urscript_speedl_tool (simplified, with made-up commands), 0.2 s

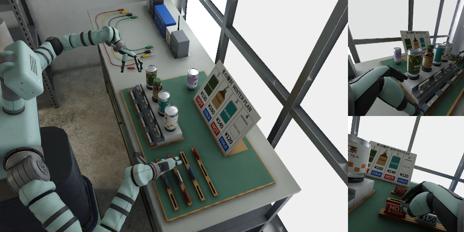R 35 1032 600, 23 78 58, 94 -33 9, 6, tips 14 42 101, 18 60 105, 4 60 105. L -171 974 1078, 7 71 -70, -99 0 -10, 74, tips 13 5 105, 18 -80 107, 4 -84 106. Base. Camera 1089, 3 78 63, 100 -4 0

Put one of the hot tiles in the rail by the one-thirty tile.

right: speedl(in_tool([-0.017, -0.028, 0.061, 0.00, 0.00, 0.00]), a=5)
right: rq_move(236)
right: set_thumb([0.000, 0.000, 0.000])
right: set_index([0.000, 0.000, 0.000])
right: set_middle([0.000, 0.000, 0.000])
left: speedl(in_tool([0.000, 0.000, 0.000, 0.00, 0.00, 0.00]), a=5)
left: rq_move(19)
left: set_thumb([0.000, 0.000, 0.000])
left: set_index([0.000, 0.000, 0.000])
left: set_middle([0.000, 0.000, 0.000])
set_base([0.000, 0.000, 0.00])
